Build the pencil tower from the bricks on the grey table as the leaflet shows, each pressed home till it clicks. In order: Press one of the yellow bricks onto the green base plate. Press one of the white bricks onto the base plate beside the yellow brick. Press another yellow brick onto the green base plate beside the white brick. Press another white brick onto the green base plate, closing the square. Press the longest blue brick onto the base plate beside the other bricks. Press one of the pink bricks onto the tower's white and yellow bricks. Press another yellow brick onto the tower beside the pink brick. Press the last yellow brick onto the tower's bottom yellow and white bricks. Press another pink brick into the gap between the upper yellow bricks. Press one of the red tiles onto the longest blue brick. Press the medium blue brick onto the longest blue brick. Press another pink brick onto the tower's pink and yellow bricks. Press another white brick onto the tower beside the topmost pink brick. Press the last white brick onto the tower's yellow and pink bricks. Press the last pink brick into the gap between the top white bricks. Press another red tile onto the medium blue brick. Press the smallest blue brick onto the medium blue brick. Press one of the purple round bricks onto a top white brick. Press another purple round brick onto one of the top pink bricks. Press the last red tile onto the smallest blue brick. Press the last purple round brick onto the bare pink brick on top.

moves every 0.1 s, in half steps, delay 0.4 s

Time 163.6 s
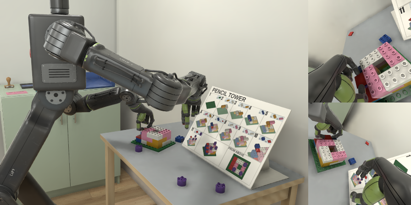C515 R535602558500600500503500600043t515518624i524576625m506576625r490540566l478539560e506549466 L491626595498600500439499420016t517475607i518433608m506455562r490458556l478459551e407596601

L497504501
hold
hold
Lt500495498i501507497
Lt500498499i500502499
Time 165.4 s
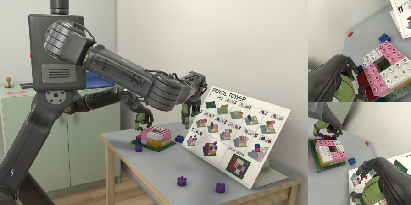C515 R535602558500600500503500600043t515518624i524576625m506576625r490540566l478539560e506549466 L490625596498600500437499422011t517472607i518435608m506456573r490460565l479461559e406596603

Lt500498497i502509495m500500498r500500498l500500498
Lt500499500i500501500m500500501r501500500l501500500
L498502499t500494498i500504498m500500499r500500499l501500499
L496512500t500500501i499495502m500500501r500500501l500500501
L496518500
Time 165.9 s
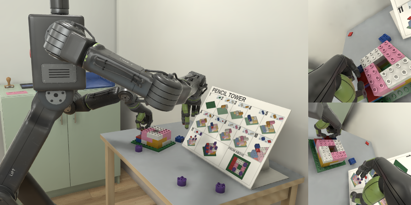C515 R535602558500600500503500600043t515518624i524576625m506576625r490540566l478539560e506549466 L490625596498600500437499422000t518466605i519446606m506457573r490460565l478461559e406596603

L494520499501500503500l500500501
L494520499500500504500t500502502i499495503
Lt500503503
Li498494505
hold
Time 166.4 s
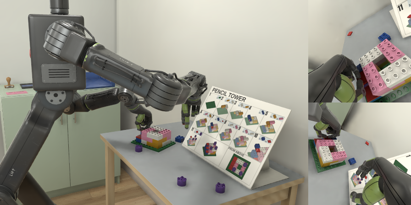C515 R535602558500600500503500600043t515518624i524576625m506576625r490540566l478539560e506549466 L490627596498600501437500422000t518463604i519444605m506457574r490460566l478461560e405596602

Lt500504504i498493506
L495510501499500502500t500505504i498492506
L499496502500500500500t500505505i498491507
L501486503500500500500t500505504
L499480502i498493504
L497470501t500499499i499497502
L497458498t500498498i501504498
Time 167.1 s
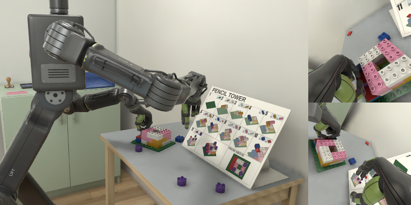C515 R535602558500600500503500600043t515518624i524576625m506576625r490540566l478539560e506549466 L490626596498600500437499422002t518465607i518441608m506457574r490460566l479461560e405596602

L498454499t500497498i501506496e520500505
L500452500e523498504
L500462500t500499499e518500501
L498480499i500501499e510500499
hold
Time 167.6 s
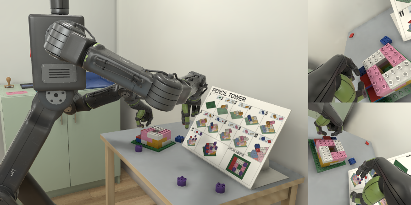C515 R535602558500600500503500600043t515518624i524576625m506576625r490540566l478539560e506549466 L490618596498600500437499422004t518466607i518438610m506457574r490460566l479461560e408596602

hold
hold
Lt500501501i500499502m500500501
Lt500508509i498490511m499499510
Lt500523517i499475517m498486535
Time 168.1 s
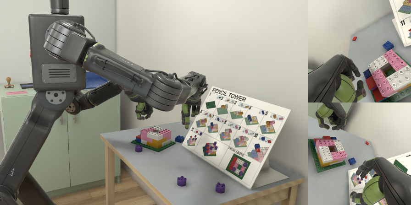C515 R535602558500600500503500600043t515518624i524576625m506576625r490540566l478539560e506549466 L490613596498600500437499422001t518465606i518440608m506457574r490460566l479461560e410596602

Lt501535516i502463513m497456547
Lt500535508i506468505m499443537
Lt498524500i506482499m501458515
Lt497512497i504492498m503476501
Li502497499m502490499
hold
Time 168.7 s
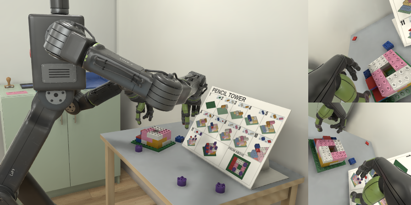C515 R535602558500600500503500600043t515518624i524576625m506576625r490540566l478539560e506549466 L490613596498600500437499422086t518505625i521399625m504409626r490460566l479461560e410596602

hold
hold
hold
hold
R491498483 L498482499t500481502i500516501m500512500
R481498464 L504466500
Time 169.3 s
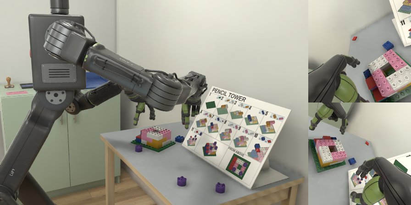C515 R535602558500600500503500600043t515518624i524576625m506576625r490540566l478539560e506549466 L490613596498600500437499422096t515512622i524394624m506394625r490460566l479461560e410596602

R470498435 L539466499t500484501i500514500m500512500
R460498413 L576478500500498500500t500488500i500513500m500512500
R457498402e463484403 L604494499499496497500t500489500i500512500m500512500
R458498405 L616508502499496497500t500495500i500506500m500512500
R465498427 L620514504501496498500t500497500i500504500m500505500e595472487
R476498454 L615520504501496498500t500498500m500505500e588468488
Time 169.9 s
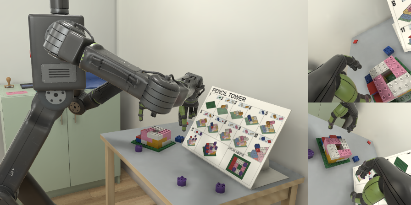C515 R528602543500600500503500600043t515518624i524576625m506576625r490540566l478539560e502548452 L501608596498600500438499421060t515489624i524417625m506412625r490460566l479461560e421595600

R489498480 L590542503t500492499i500505500m500503499r500500499l500500499e560476488
R496498495 L561564502499498497500t500499500i500501500m500502500r500499500l501500500e532484500
L529560502t501491499i500504500m500505499r500500499l500500499e512490519
L505544503t500503500i500498500m500500501r500500501l500500501e502496524
L496524502e499500518
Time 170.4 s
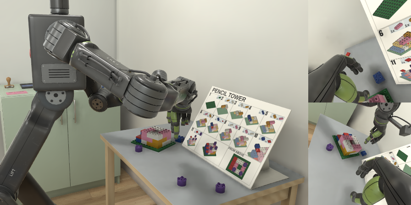C515 R522602529500600500503500600043t515518624i524576625m506576625r490540566l478539560e494545436 L528614596498600500440499420045t515483624i524423625m506422625r490460566l479461560e444589596

hold
hold
hold
hold
hold
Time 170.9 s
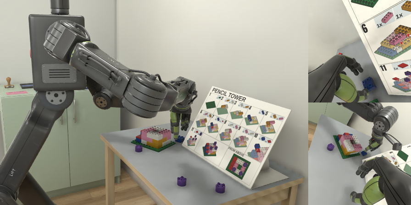C515 R522602529500600500503500600043t515518624i524576625m506576625r490540566l478539560e494545436 L532624596500600500441500419045t515483624i524423625m506423626r490460567l478461560e445588600

R496498502
R498498503 L496498502
R498498503
hold
L499498502
hold
L497506501
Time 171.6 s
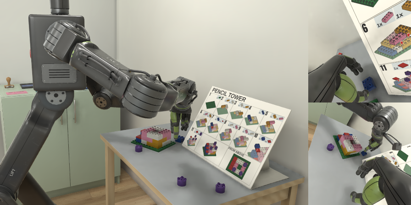C515 R522602529500600500503500600043t515518624i524576625m506576625r490540566l478539560e494545437 L532624596500600500441500419046t515484624i524423625m506423626r490460567l478461560e445588600

L495520501
L493530501t500497500i500501500m500502499r500500499l500500499
L495532501500500500500t501485498i500507499m500508498r500500498l501499498
L497526501t500495500i500504500m500505500r500500499l501500500
L499518502t500498501i500504501m500504501r500500501
L497510501t499500501i500503501m500503501r500500501l500500501
L497504501t500503501i500505500m500505500
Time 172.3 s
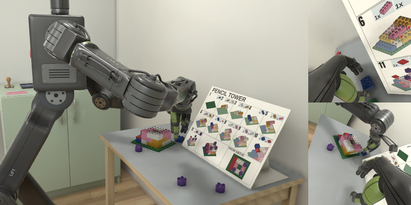C515 R522602529500600500503500600043t515518624i524576625m506576625r490540566l478539560e494545437 L531629596499600500441500419043t515482624i524423625m506424625r490460566l478461560e443588599

Lt500503500i500506500m500506500
Li500506500m500501500
Li500506500m500499500
Li500506500
Lt501490498i499504498m500506498r500500499l500500499
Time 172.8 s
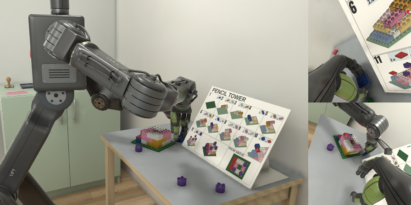C515 R522602529500600500503500600043t515518624i524576625m506576625r490540566l478539560e494545437 L531633596499600500441500419031t515477625i524431626m506432626r490460566l479461560e443589599

Lt502475494i499509497m500512496r500500497l500500497
Lt504464488i498515494m499517493
Lt504465488i498517494r500500497l501500497
Lt504465487i497519493m499517493r500500497
Lr500500497l501499498
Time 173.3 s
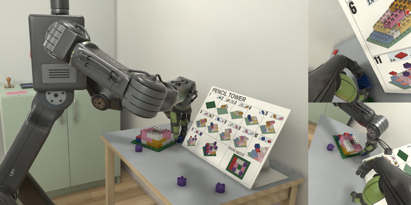C515 R522602529500600500503500600043t515518624i524576625m506576625r490540566l478539560e494545437 L531633596499600500441500419027t515478624i524436625m506435625r490460565l479461559e443589599

L497488501r500500497l500499498e507494508
L497472501r500500497l500500498e511490520
L496444502500500500500l500500498e516488525
L492416502r500499498l500499498e516488521
L467412506
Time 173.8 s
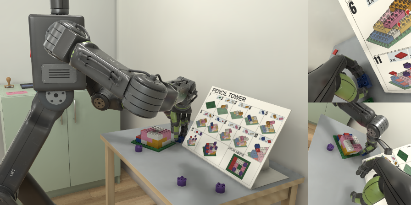C515 R522602529500600500503500600043t515518624i524576625m506576625r490540566l478539560e494545437 L531632596499600500441500419025t515476624i524436625m506436625r490460560l479460555e443588600

L427430511499502502500
L394456516499504502500r499499499l500499499
L380476517500506500500
L386490518
L404498514501502503500r500499499
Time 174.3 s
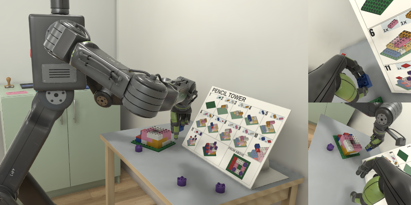C515 R522602529500600500503500600043t515518624i524576625m506576625r490540566l478539560e494545437 L524614597499600500441500420025t515476624i524436625m506436625r491459558l479459552e442588606

L432508510501502503500
L462518506
L482518503
L493510501
hold
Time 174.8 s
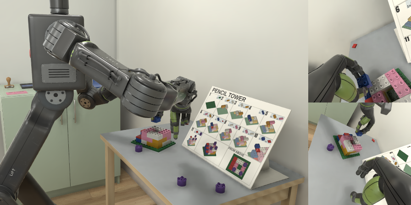C515 R522602529500600500503500600043t515518624i524576625m506576625r490540566l478539560e494545437 L498611601499600500438500422025t515476624i524436625m506436625r490458556l478458551e420592614

hold
hold
hold
hold
L500498500
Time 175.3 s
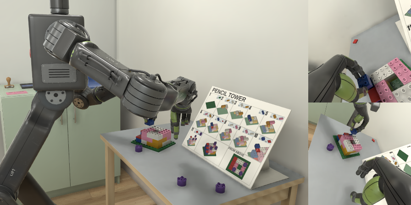C515 R522602529500600500503500600043t515518624i524576625m506576625r490540566l478539560e494545437 L496614601499600501438499422025t515476624i524436625m506436625r490458556l478458551e417592614

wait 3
L497500505498498492500
L499504511496498486500
L497508510497498489500
L497510505
L499516502
L498520499
L499516497
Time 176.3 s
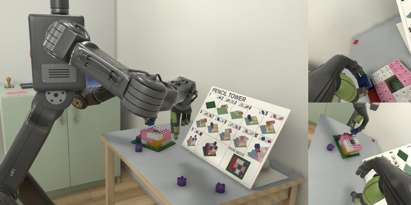C515 R522602529500600500503500600043t515518624i524576625m506576625r490540566l478539560e494545437 L496615602505600499439502421025t515476624i524436625m506436625r490458556l478458551e413592615

L499510497
hold
hold
hold
L498498499501500498500
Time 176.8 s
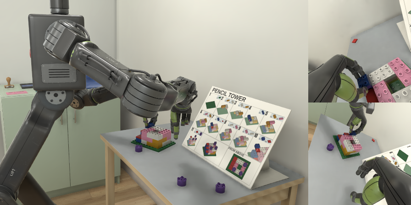C515 R522602529500600500503500600043t515518624i524576625m506576625r490540566l478539560e494545437 L497619602505600499439502421025t515476624i524436625m506436625r490458556l478458551e412593614

L497500498
L497502498
L497504501
L497512501
L496516500
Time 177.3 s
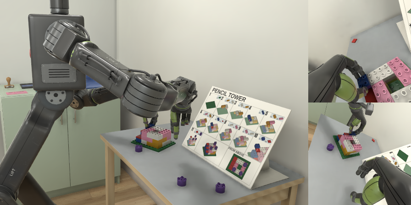C515 R522602529500600500503500600043t515518624i524576625m506576625r490540566l478539560e494545437 L496620602506600499439503421025t515476624i524436625m506436625r490458556l478458551e411593614

L496522500501500503500
L495524501
L493522501
L493522501498500503500
hold
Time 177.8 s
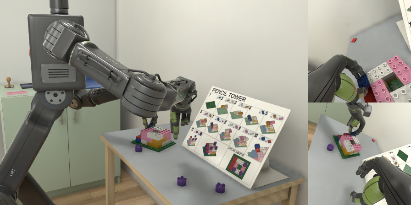C515 R522602529500600500503500600043t515518624i524576625m506576625r490540566l478539560e494545437 L496621602506600499439504421025t515476624i524436625m506436625r490458556l478458551e411593614

hold
R501506489500510500500 L496510500501500507500t503473492i498514496m500512496
R501516473500524500500t500498500i500502500m500501500 L498502499501502510500t501491498i499505499m500504499
R505530450500542500500 L498500499t500501500i500499500m500499500
R506540432500556500500 L498500499t500503500i500497500m499497500
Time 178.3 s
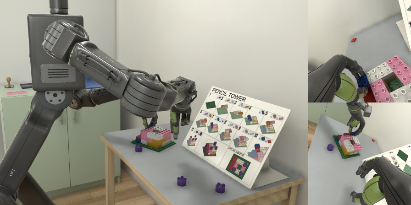C515 R522602529500600500503500600043t515518624i524576625m506576625r490540566l478539560e494545437 L496621602506600499439503421025t515476624i524436625m506436624r490458556l478458551e411593614

R507548419500564500500 L497498498t500504500i500495500m500495500
R506550416500568500500 L497494498t500509500i500486500m500487500r500500503l501502502
R507550419500568500500 L497478501t500506500i499489500m500490500r500501504l500501503
R508544426500562500500 L500462509500504500500t500502500i499494500r500502507l500502506
R507534444500548500500 L499452538500522500500
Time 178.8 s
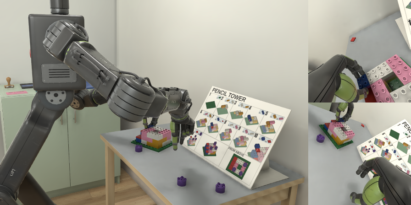C515 R524613512500600500549500587046t515516624i524577625m506577625r490540566l478539560e483545426 L496621602502600499438501421034t515481624i524432626m506431625r490458556l478458551e413593614

R504522465498532499500 L494448570502542501500t500498500r500501505l500500503
R500510484498516499500 L492454595502558501500r500500502l501500502
L493462602502566501500r500500502e447420629
L494464600502564501500
L493468588502558501500l500500501
